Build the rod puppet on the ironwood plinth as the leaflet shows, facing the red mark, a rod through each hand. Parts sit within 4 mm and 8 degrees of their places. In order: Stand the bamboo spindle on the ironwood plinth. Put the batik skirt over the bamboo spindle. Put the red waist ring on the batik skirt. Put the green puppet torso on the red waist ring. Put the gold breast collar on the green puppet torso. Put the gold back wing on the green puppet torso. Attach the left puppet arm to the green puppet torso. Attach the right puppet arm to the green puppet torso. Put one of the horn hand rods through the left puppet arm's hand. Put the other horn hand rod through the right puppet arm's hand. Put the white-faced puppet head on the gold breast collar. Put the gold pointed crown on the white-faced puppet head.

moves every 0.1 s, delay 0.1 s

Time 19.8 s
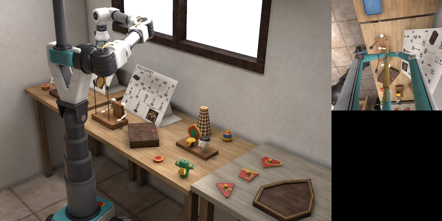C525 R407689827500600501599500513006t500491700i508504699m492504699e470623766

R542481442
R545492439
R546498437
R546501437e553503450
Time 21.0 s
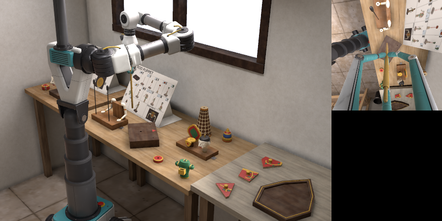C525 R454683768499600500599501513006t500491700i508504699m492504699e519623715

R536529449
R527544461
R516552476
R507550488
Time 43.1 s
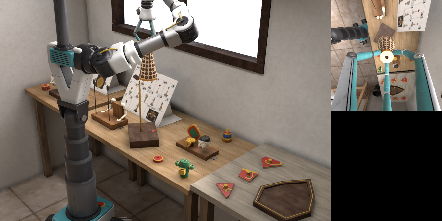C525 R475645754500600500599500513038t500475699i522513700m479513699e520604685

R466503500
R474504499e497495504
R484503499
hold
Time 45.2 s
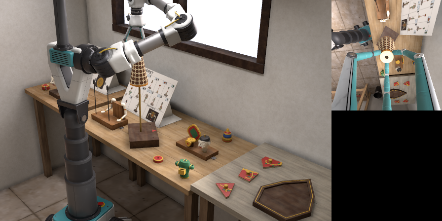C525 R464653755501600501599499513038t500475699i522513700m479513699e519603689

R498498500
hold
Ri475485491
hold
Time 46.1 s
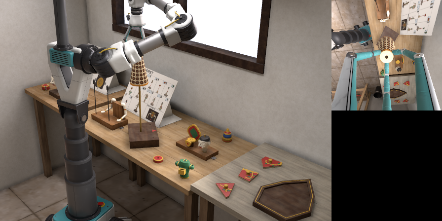C525 R464652755501600501599499513038t500474699i522512699m479512699e519603689

R493478481
R491488472
R491493468e502503475
R491497469
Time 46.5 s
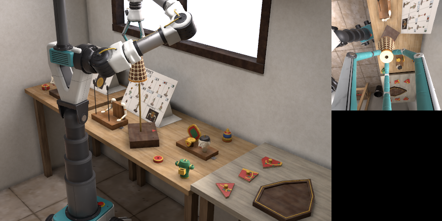C525 R463645748501600501599499513038t500474699i522512699m479512699e518601687

R492498473i475485490m523484491
R494498482
hold
hold
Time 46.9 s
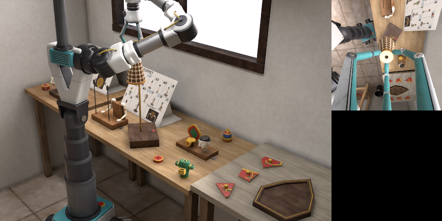C525 R461645740501600501599499513038t500474699i522512699m479512699e519602681

hold
R500500512
R502500523
R505501534
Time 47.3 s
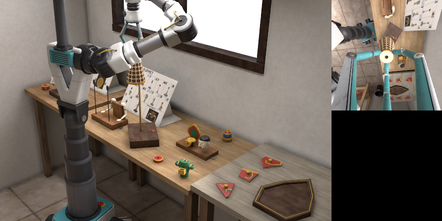C525 R461645741501600501599499513038t500474699i522512699m479512699e519602681

R506502536e499498518
R505504530
R502505521
R500504511501500499500
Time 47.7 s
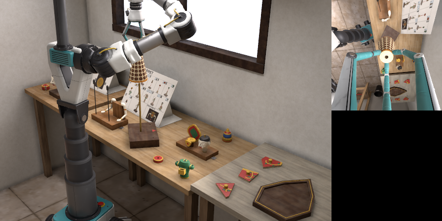C525 R463646753501600500599499513038t500474699i522512699m479512699e518601688

hold
hold
hold
hold
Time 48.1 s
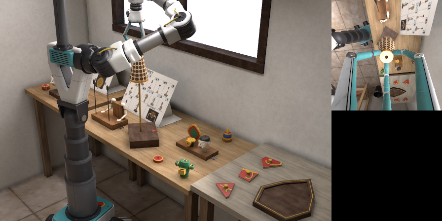C525 R464648755501600501599499513038t500474699i522512699m479512699e518601690

hold
R498500500
R498503500
R498505500
R499505500
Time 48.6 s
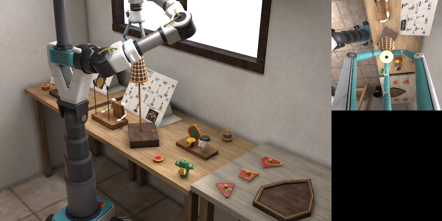C525 R464649755501600501599499513038t500474699i522512699m479512699e518601690

R498505499
R498505499
R498505499
R498505500
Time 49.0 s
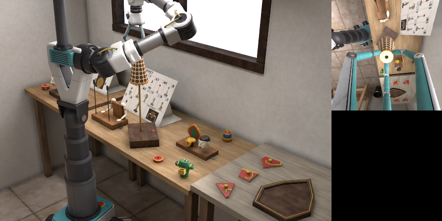C525 R464651755501600501599499513038t500474699i522512699m479512699e518602690

R498504500
R498503500
R498502500i476484491
R498502499
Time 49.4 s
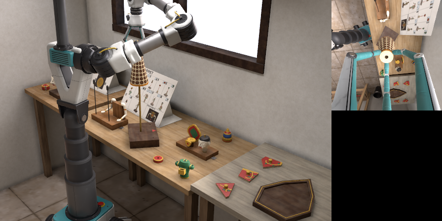C525 R464653755501600501599499513038t500474699i522512699m479512699e519603690

R498502499
R498502499
R498501500
hold
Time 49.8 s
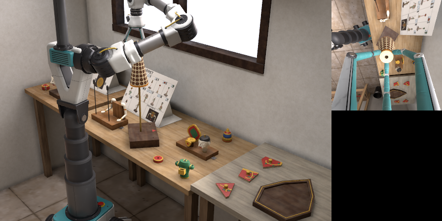C525 R464654755501600501599499513038t500474699i522512699m479512699e519604690

hold
hold
R498511499
R498525499e505512494
R498540499e507517493
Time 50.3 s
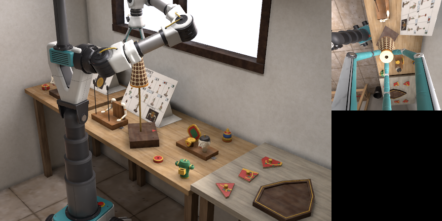C525 R464655755501600501599499513038t500474699i522512699m479512699e519604690

R498546499
R497550499
R498551499
R498552499
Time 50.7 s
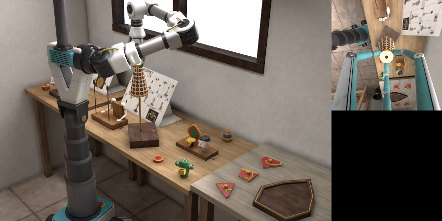C525 R464670755501600501599499513038t500474699i522512699m479512699e521610689

R498551499e507522496
R498551500e506521498
R498551500e505520499
R498551500
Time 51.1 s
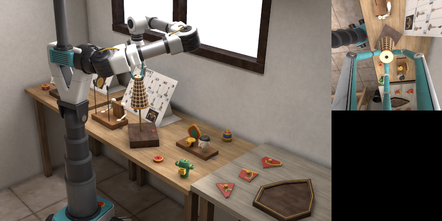C525 R464688754501600501599499513038t500474699i522512699m479512699e523617690

R498551499
R498551499
R498551499
R498548499e503521502
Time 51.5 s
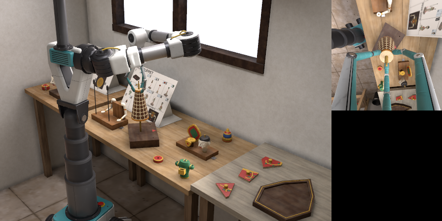C525 R464708754501600501599499513038t500474699i522512699m479512699e525626693

R498543500e502517503
R498534500
R498524500
R499513499
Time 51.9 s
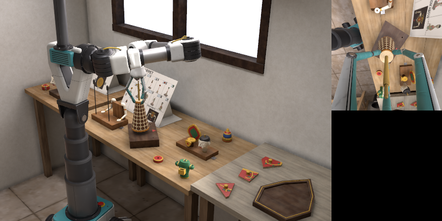C525 R463721755501600501599499513038t500474699i522512699m479512699e525630695

R498505499
hold
hold
hold
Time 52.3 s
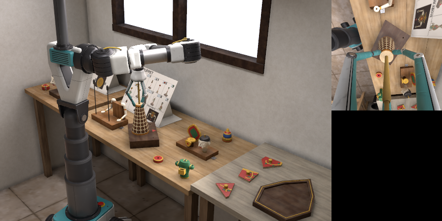C525 R463725754501600501599499513038t500474699i522512699m479512699e526632695

R499499500t500515496i482488493m517488494
Rt500505499i494496498m506496498
Rt500499500i501500500m499500500
Rt500499500i501500500m499500500
Rt500498500i501501500m499500500
Rt500498500i502501500m499501500
Rt500494500i506503500m495503500
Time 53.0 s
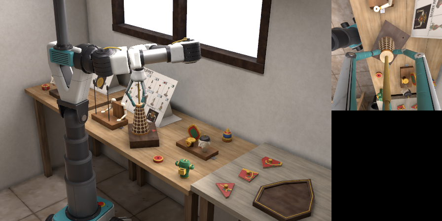C525 R464725754501600501599499513043t500472699i524514700m476514699e526632695

Ri506503500m493504500
hold
Ri501501500m498501500
hold
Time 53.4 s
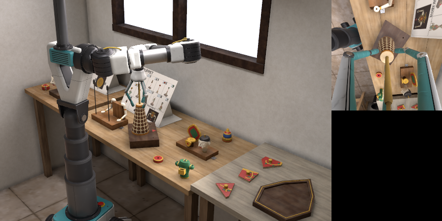C525 R464725754501600501599499513056t500466699i530517700m470518699e526632695

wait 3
R499499500
hold
hold
R499484500t500494500i505503500m495503500
R499467500
R498445500
R498431499e497472485
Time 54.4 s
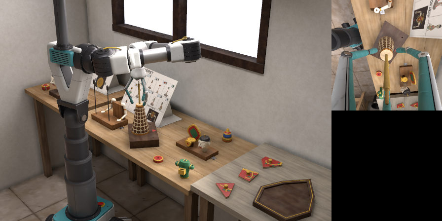C525 R464719755501600501599499513066t500461699i534519700m466520699e526631694

R498422500e496468485
R499420499e495469485
R501423492e495473480
R505433483
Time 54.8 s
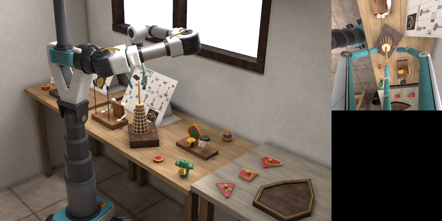C525 R464694755501600502599499513067t500460699i535520700m465520699e524620691

R512467468
R517505455
R521537448
R521551446499500500500
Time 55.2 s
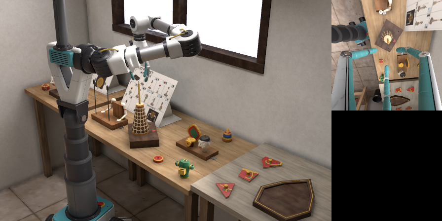C525 R470687742501600502599499513067t500460699i535520700m465520699e525622673

R520556448
R519557449499500500500
R519557449
R519557449
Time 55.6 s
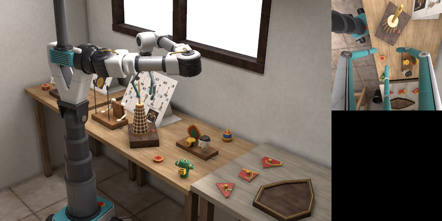C525 R477706725500600501599499513067t500460699i535520700m465520699e522637648

R519557448
R519557449e450529421
R519558450e446524428
R518559453499500500500e448519439
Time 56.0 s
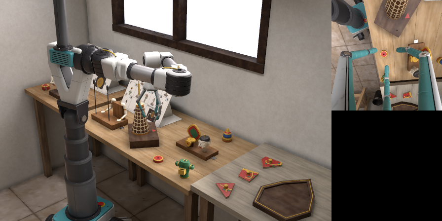C525 R484724710500600501599500513067t500460699i535520700m465520699e512644628

R515563459e457512455
R512566467e472504472
R508564477e490498491
R504557486e506491504
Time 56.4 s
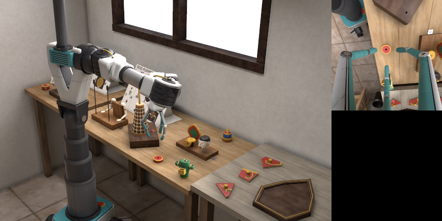C525 R490748696500600500599500513067t500460699i535520700m465520699e498649612

R502544493e515488515
R500532498e517489517
R499518500e511493512
hold
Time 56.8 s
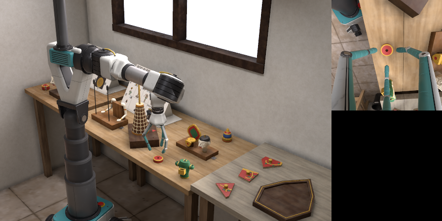C525 R490760694500600500599500513067t500460699i535520700m465520699e502646616

hold
hold
hold
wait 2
R499499501
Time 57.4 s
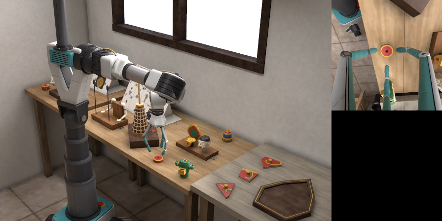C525 R490761694500600500599500513067t500460699i535520700m465520699e504645618

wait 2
R499509501
R499520501e513498515
R499529500e517499521
R499531500e518500523
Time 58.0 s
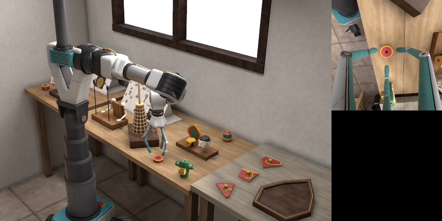C525 R491764694500600500599500513067t500460699i535520700m465520699e506645620

R498527500e515502520
R498521500e511502516
R498512500
hold
